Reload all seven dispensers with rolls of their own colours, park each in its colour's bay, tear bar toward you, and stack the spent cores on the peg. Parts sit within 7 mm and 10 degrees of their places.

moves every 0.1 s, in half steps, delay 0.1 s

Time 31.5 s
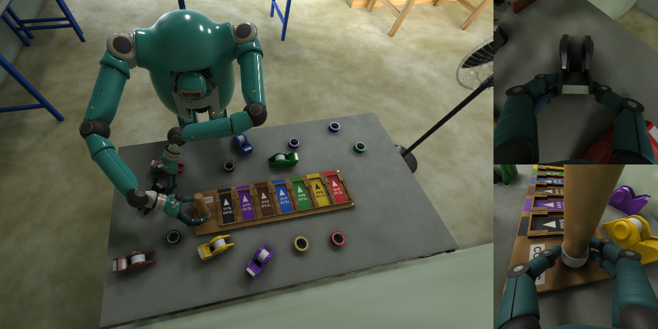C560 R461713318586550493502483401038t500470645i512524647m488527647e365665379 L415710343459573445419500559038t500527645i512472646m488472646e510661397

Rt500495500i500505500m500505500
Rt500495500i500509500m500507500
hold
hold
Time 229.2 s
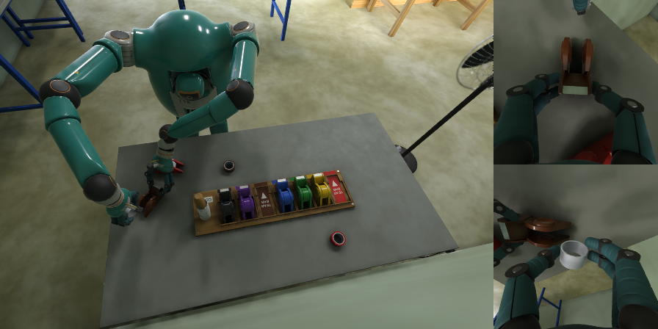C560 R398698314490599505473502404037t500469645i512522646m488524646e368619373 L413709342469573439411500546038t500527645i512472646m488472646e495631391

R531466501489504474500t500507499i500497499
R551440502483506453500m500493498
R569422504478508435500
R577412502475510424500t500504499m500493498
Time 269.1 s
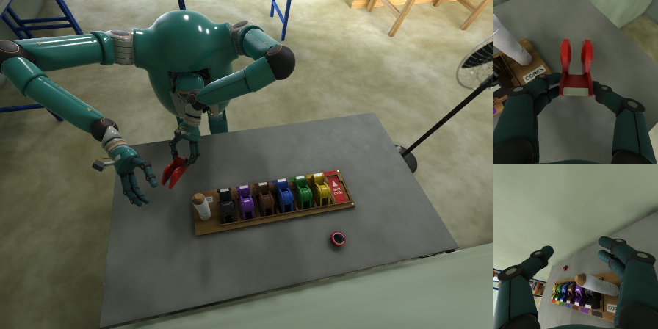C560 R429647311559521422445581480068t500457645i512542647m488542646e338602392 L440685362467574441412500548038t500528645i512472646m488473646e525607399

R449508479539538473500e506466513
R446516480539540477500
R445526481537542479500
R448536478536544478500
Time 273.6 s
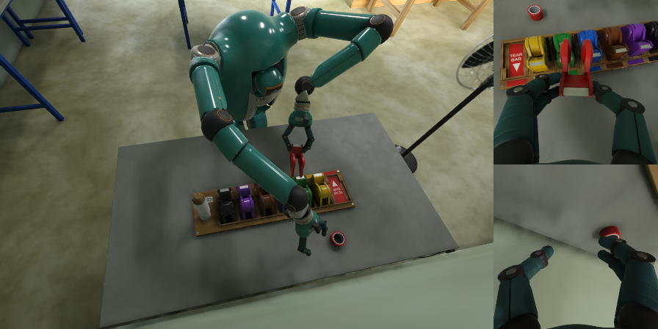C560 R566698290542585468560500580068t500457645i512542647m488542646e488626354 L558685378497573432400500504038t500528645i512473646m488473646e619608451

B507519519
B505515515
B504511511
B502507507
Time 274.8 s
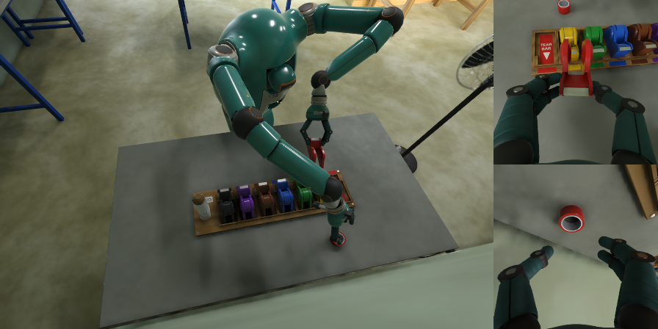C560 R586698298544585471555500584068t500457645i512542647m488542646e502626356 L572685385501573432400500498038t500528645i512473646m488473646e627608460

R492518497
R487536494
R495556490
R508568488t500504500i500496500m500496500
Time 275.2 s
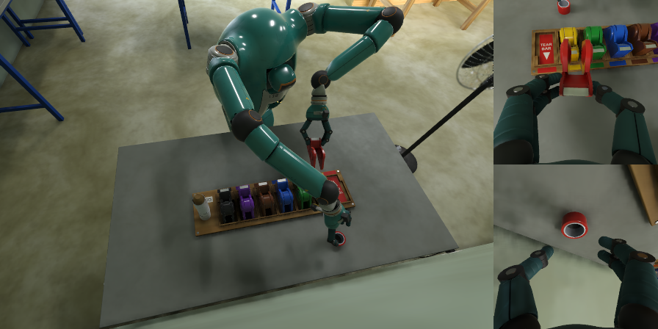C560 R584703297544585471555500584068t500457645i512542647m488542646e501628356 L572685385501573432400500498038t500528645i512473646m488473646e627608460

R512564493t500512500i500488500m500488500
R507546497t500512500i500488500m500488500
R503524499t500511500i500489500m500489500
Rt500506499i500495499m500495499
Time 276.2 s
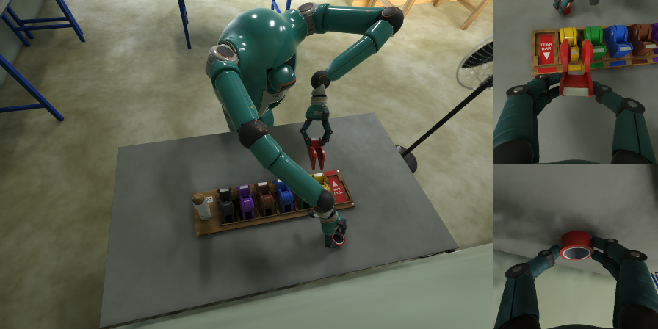C560 R586716296544585471555500584044t500469645i512530646m488531646e506639357 L572685385502573432400500497038t500528645i512473646m488473646e627608460

R503446507508504495500e489460495 L539528521504470500500
R504430519517512492500 L559542531506454499500
R509418537534522488500 L575552539506442499500e507536493
R511410553551534483500 L581558541501438498500e505544492
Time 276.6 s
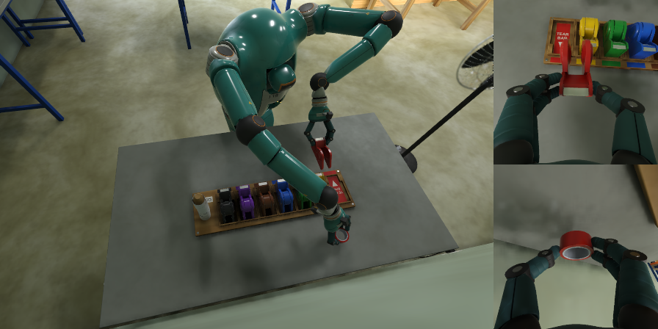C560 R587703299546585476560490579044t500469645i512530646m488531646e503630356 L583692390519576438405500470038t500528645i512473646m488473646e629614459

R517416573562542481500 L573556535495444497500e504548491
R521434592567544484500 L556552527493456496500
R522464605570544488500 L535550520496472495500
R526484610570542491500e482486498 L518544509499486497500
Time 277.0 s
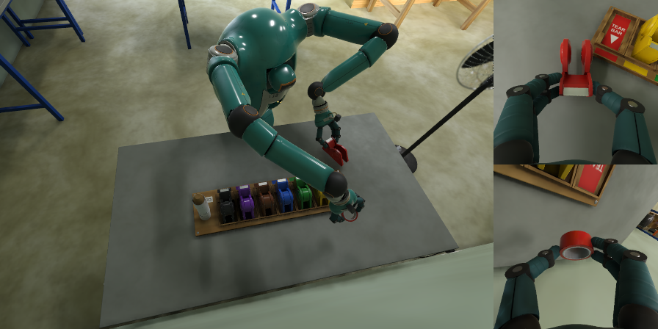C560 R590689313552585497575456549044t500469645i512530646m488531646e499623355 L597703397541574447421500439038t500528645i512473646m488473646e630622458

R527496613568540494500 L504530500
R526502615568538499500 L500514500500498500500
R524502613567536503500e487530494
R525502612569534507500e490546493 L500502500500500500500
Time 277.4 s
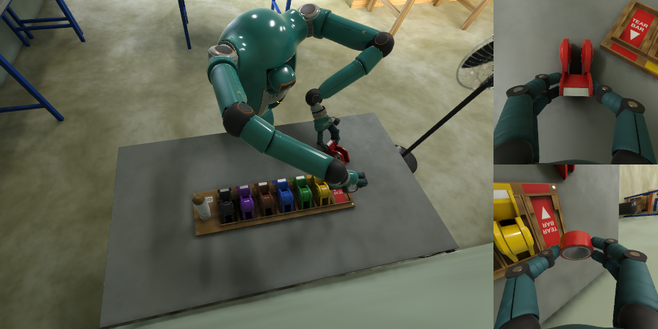C560 R596686339559578521580441496044t500469645i512530646m488531646e495621355 L599709398545573449425500434038t500528645i512473646m488473646e629627456

R527504613571534508500e494550494
R528508616572532511500e498560496
R526514610570530514500e503568499
R523524603567526517500e508576505
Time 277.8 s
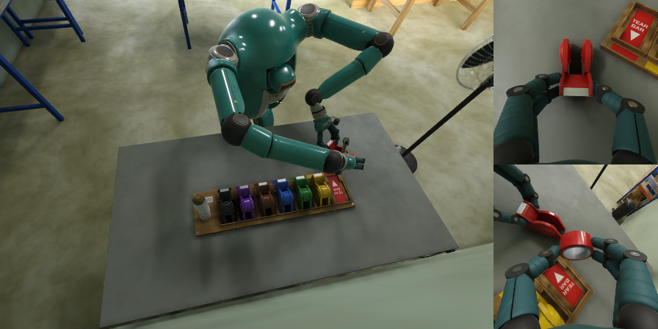C560 R602687365563565543576461448044t500469645i512530646m488531646e494632354 L599709398546573449425500434038t500528645i512473646m488473646e629627456

R520528587557520515500e509578508
R515526562543514511500
R509518534526508507500
R503506514
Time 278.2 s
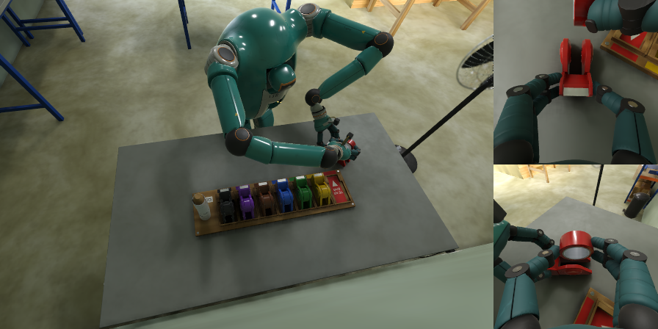C560 R606693385564550558568498426044t500469645i512530646m488531646e496648355 L599709398546573449425500434038t500528645i512473646m488473646e629627456

R501500503t500520494i500485497
hold
hold
R503508499488500511500
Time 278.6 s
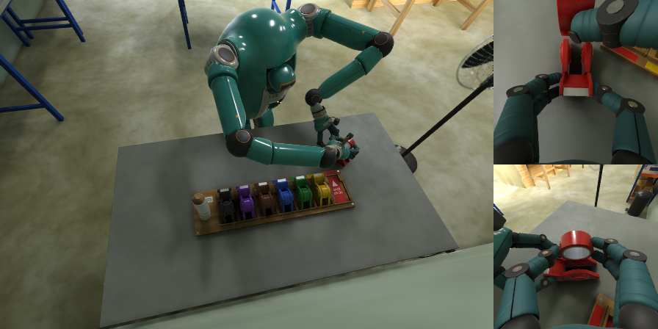C560 R607693386564549559567500426044t500469645i512530646m488531646e496648355 L599709398546573449425500434038t500528645i512473646m488473646e629627456

R504514500476500525500
R503516502470500531500
R502518501473500530500
R501520498482500520500
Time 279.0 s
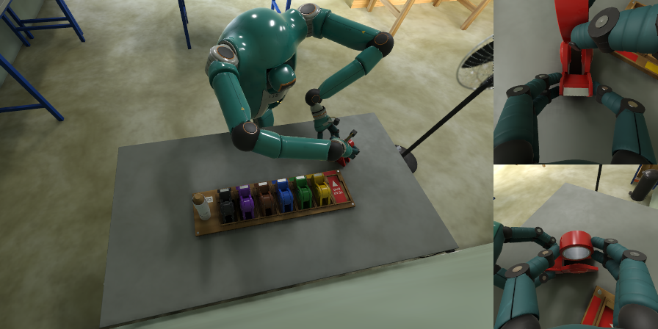C560 R607696386554568549568500426044t500469645i512530646m488531646e505635357 L599709398545573449425500434038t500528645i512473646m488473646e629627456

R501520498
R504516505
R511510509
R508510505503500495500
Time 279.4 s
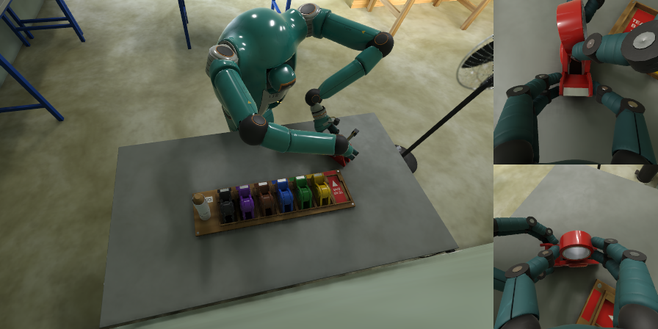C560 R607700386550574546568500426044t500469645i512530646m488531646e507634357 L599709398546573449425500434038t500528645i512473646m488473646e629627456

R501512498508500491500
R494514494514500485500
R493514493519500479500
R489516491521500478500m500483496e462566497
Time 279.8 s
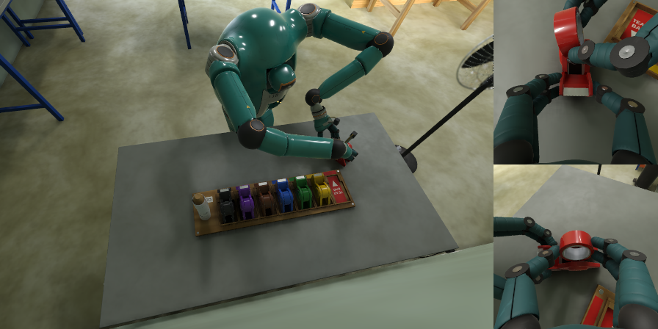C560 R608702386554568550568500426044t500469645i512530647m488531646e505641357 L599709398546573449425500434038t500528645i512473646m488473646e629627456

R490518489520500480500t500514497i500489498m500487498
R493522493511502486500t500505499i500496499m500496499
R497522498t500499500i500501500m500501500
R500512500t500498500i500502500m500502500
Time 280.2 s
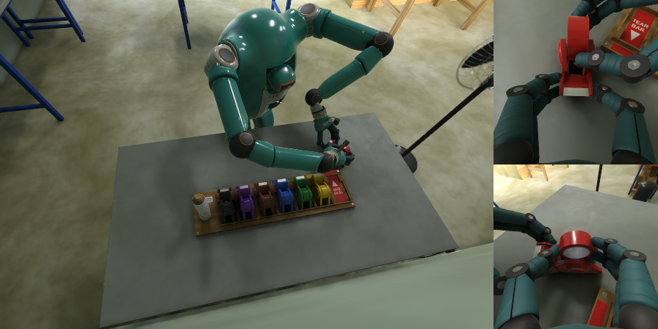C560 R606705385563553557567500426045t500469645i512530647m488532647e498654357 L599709398546573449425500434038t500528645i512473646m488473646e629627456

Rt500497500i500503500m500503500
hold
Ri500502500
Rm500500499
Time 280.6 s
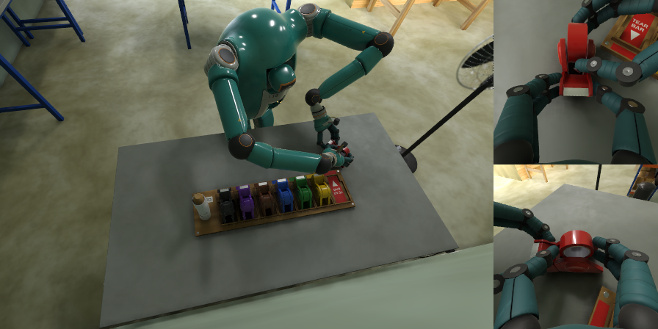C560 R606707385564552557567500426051t500466645i512533647m488535647e498655357 L599709398545573449425500434038t500528645i512473646m488473646e629627456

R501496498t500499500i500502500m500499500
R504482500m500500501
R508470503t500505500i500495500m500495500
R509466501t500505500i500492500m500490500
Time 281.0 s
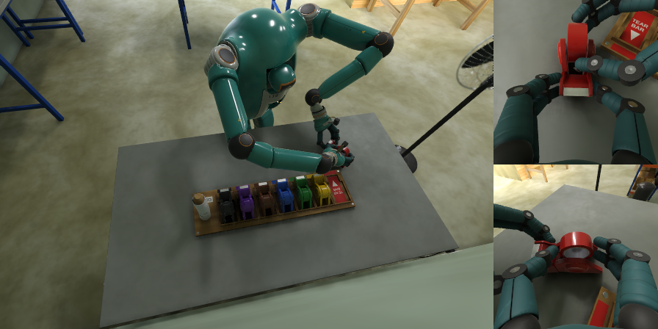C560 R607704385564552557567499426053t500465645i512535647m488535647e498653357 L599709398546573449425500434038t500528645i512473646m488473646e629627456

R506472499i500495500m500495500
Rt500504500i500495500m500495500
R501502498t500504500i500496500m500496500
R501512498t500504500i500496500
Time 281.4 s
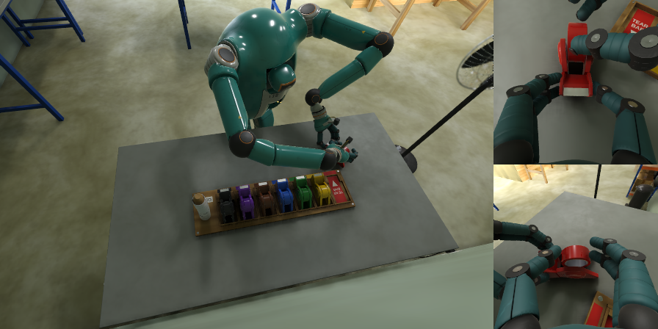C560 R608699385564552557567499426040t500471645i512528647m488527647e499651356 L599709398545573449425500434038t500528645i512473646m488473646e629627456

R500516500t500503499
R500518500t500508498i500494498m500493498
R500518500t500511497i500492498m500490498 L500502500t500477493i500520494
R500516500t500507498i500494498m500492498
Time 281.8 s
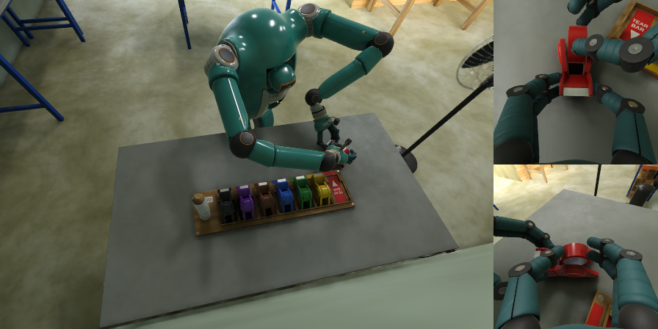C560 R608703385564552557567500426030t500476644i512523646m488524646e499653357 L599709398545573449425500434038t500528645i512473646m488473646e629627456

R500518500t500501500i500499500m500497499
R500516500t500495502i500504501m500504501
R501512498t500492502i500507501m500507501
Rt500494501i500506501m500506501
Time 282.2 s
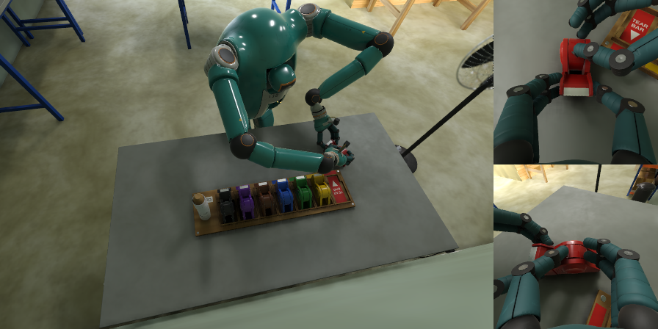C560 R608706385564552557567500426026t500478644i512521645m488522646e499656358 L599709398545573449425500434038t500529645i512473646m488473646e629627456

hold
hold
hold
hold
R496482495e496482495
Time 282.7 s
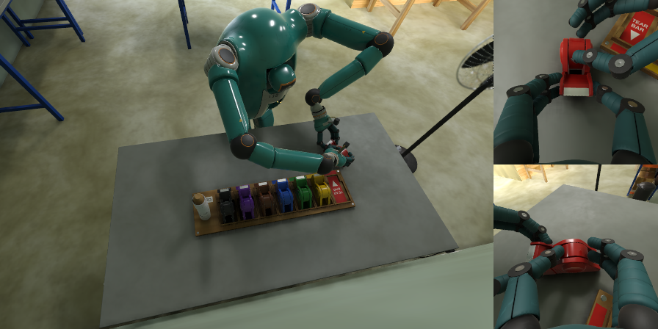C560 R608707385563552557567500426035t500474645i512525646m488526646e499656358 L599709398545573449425500434038t500529645i512473646m488473646e629627456

R489460491e488468490
R484438485t500499501e478458486
R474430481501500503500e470452483
R453430477498506511500i500501501e454430479
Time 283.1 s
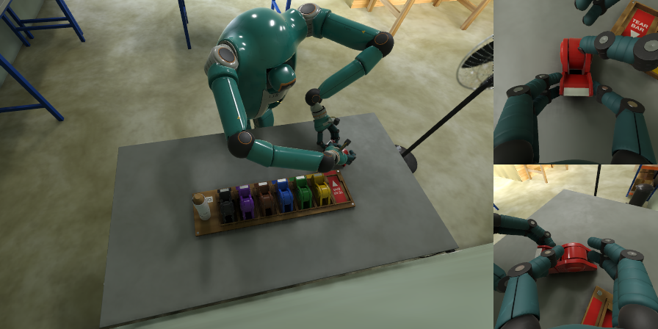C560 R606699383564552557567500426035t500474645i512525646m488526646e497650356 L599709398545573449425500434038t500529645i512473646m488473646e629627456

R429442478495514523500 L500500500
R404458476491524532500 L499482497500502500500
R388474475488530537500 L499460487502506501500
R382480473487534539500 L497448457502516501500
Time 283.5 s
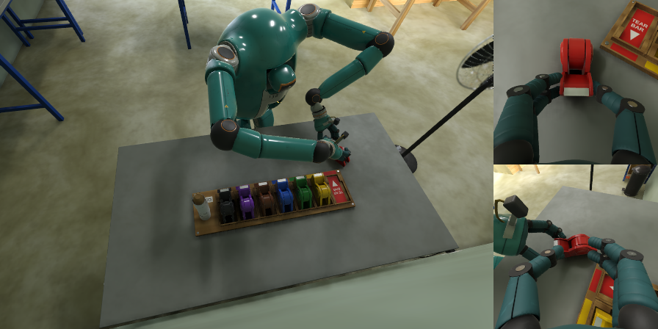C560 R591686377561564548558506419037t500473646i512527647m488526646e483631352 L599708398545573449425500434038t500529645i512473646m488474646e630627457

R380482475485538538500e422398525 L494448429503528502500
R380484475484540535500e422410533 L494452403503538502500e492456502
R383484474482542531500 L493456390501544503500e488466497
R385486475480542530500 L489458388497546501500e485478493
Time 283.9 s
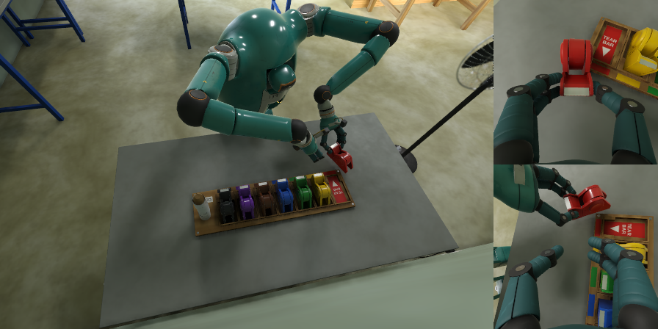C560 R565682371551583523531508405037t500473646i512527647m488526646e464609357 L598697384534575443413501450038t500529645i512473646m488474646e629617458

R392486475481542526500 L491466396496544500500e483490486
R418490480485532519500 L493496422496534500500
R445494486490522512500 L497530450496522500500
R472498491493512507500 L499548476
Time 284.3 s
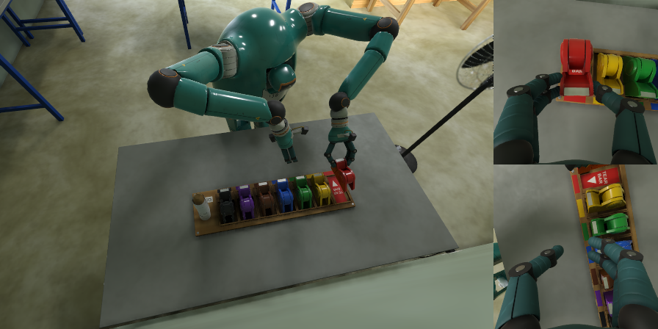C560 R541679365538592497499497400037t500473646i512527647m488526646e446602365 L595692361513574434402500480038t500529645i512473646m488474646e625617454

R492500497 L500546493498504499500
L499530502
hold
hold
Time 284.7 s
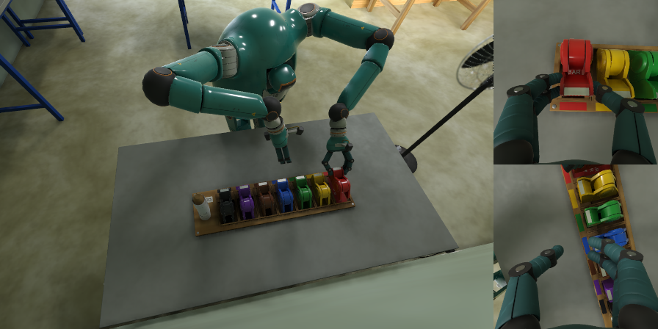C560 R538679365536593493496494400037t500473646i512527647m488526646e446602366 L595700359512573433401500483038t500529645i512473646m488474646e625622453

L500500500
hold
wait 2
L506504499499502502500
L510508499
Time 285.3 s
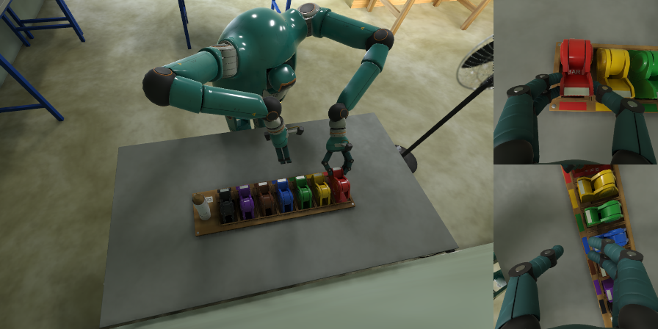C560 R538679365536593493496494400037t500473646i512527647m488526646e446602366 L595700359512573433401500483038t500529645i512473646m488474646e625622453

L507512500499502502500
L502514501
L500516500
L498516499t500482495i500515496m500515496
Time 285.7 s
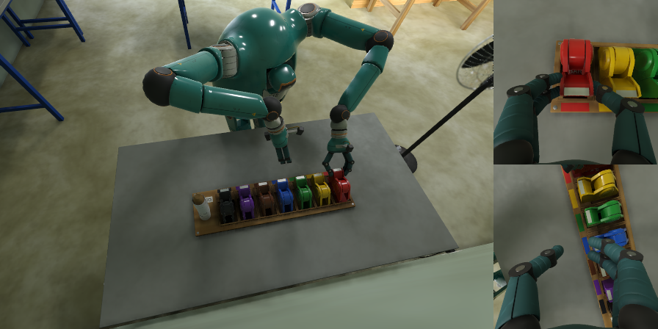C560 R538679365536593493496494400037t500473646i512527647m488526646e446602366 L597702359510573432401499485038t500529645i512473646m488474646e626625454

L498518499t500494499i500505499m500505499
L500518500t500501500i500499500m500499500
L502512501t500502500i500498500m500498500
Lt500502500i500497500m500497500
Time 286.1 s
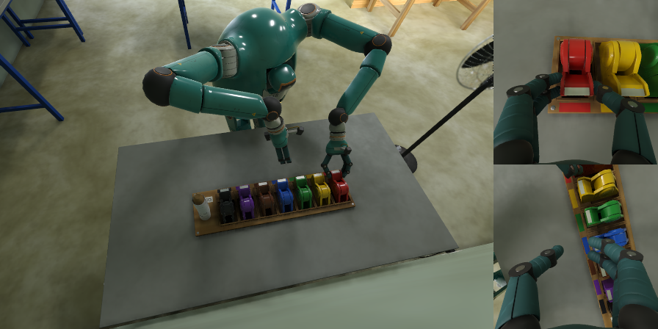C560 R538679365536593493496494400037t500473646i512527647m488526646e446602366 L596706358510572432401499485042t500531646i512472646m488472646e626628453

R500500500 Li500498500m500498500
L500500500
Rt500496500i500504500m500504501 L499496502m500499500
Rt500487500i500512500m500513501 L497482515i500499500m500499500e506480506
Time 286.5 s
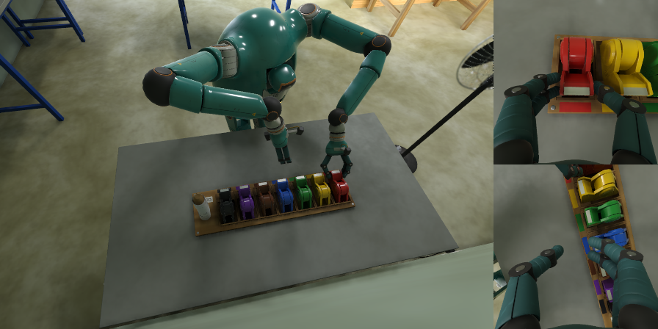C560 R538679365536593493496494400037t500473646i512527647m488526646e446602366 L596706359510573432401499485045t500532646i512470646m488470646e626628453

Rt500484500i500516500m500516500 L496466528e514466519
L498446537499504502500e521454530
L502430537498508503500t500504500i500496501m500495501e523442541
L512414529497506508500t500512500i500488501m500487501
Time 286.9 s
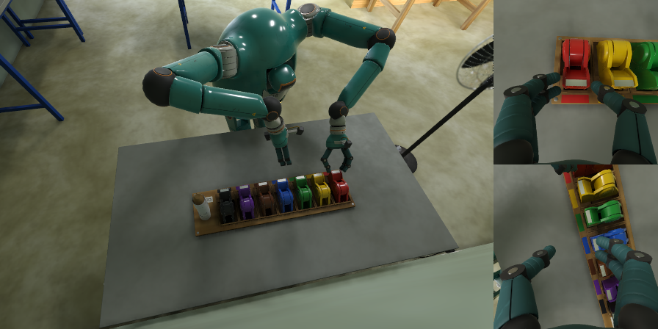C560 R538679365536593493496494400065t500459646i512540647m488540647e446603366 L596699364509572431401499486046t500532646i512469646m488470646e629622457

L519406522499500513500i500488500
L508424532502488511500
L490446541506482502500
L479458539504492491500i500499500e489456510
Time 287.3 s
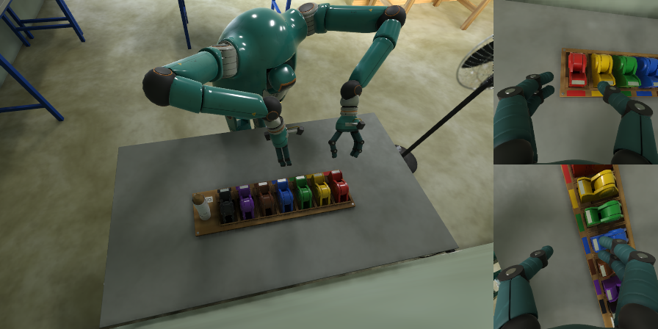C560 R539679365536593493496494400069t500456646i512543647m488542647e446603366 L598681371505572431402492485068t500543646i512458647m488458647e633609468

L474466529500506486500e487460508
L482482517499508490500e492478505
L495492504500504496500e500490504
L502504501
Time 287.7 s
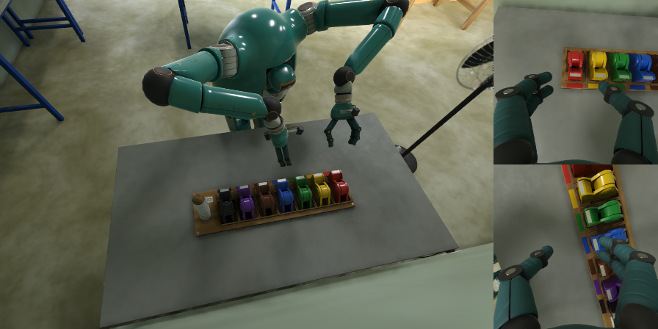C560 R538679365536593493496494400069t500456646i512543647m488543647e446603366 L593674377510572431401499484070t500544646i512457647m488457647e631601469

hold
hold
hold
hold
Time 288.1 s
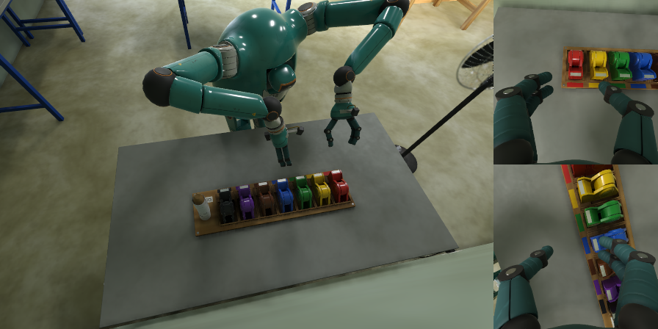C560 R538679365536593493496494400069t500456646i512543647m488543647e446603366 L594674377510572432401500485070t500544646i512457647m488457647e631601469

R499500502
hold
hold
hold
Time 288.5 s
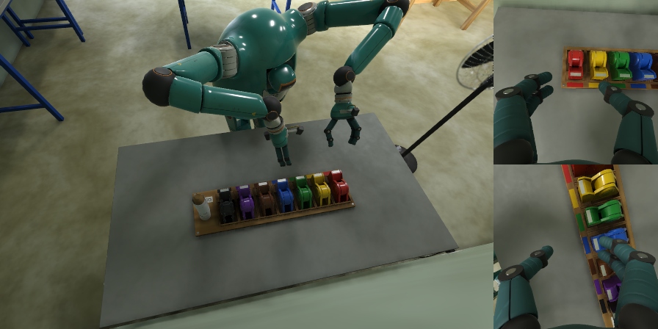C560 R538679365536593493496494400069t500456646i512543647m488543647e446603366 L594674377510572432401500485070t500544646i512457647m488457647e631601469

hold
hold
hold
hold
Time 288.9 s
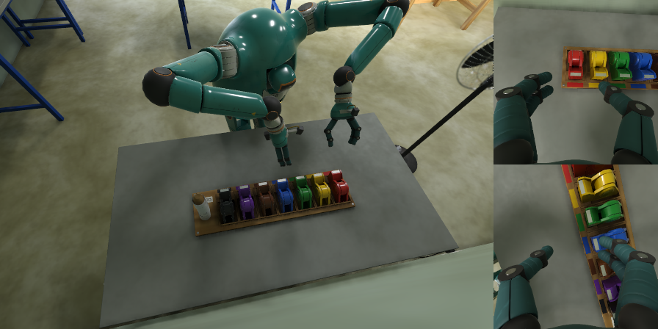C560 R538679365536593493496494400069t500456646i512543647m488543647e446603366 L594674377510572432401500485070t500544646i512457647m488457647e631601469

hold
hold
hold
hold
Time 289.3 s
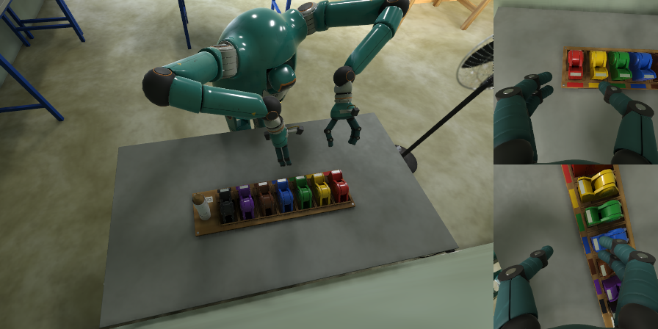C560 R538679365536593493496494400069t500456646i512543647m488543647e446603366 L594674377510572432401500485070t500544646i512457647m488457647e631601469

done
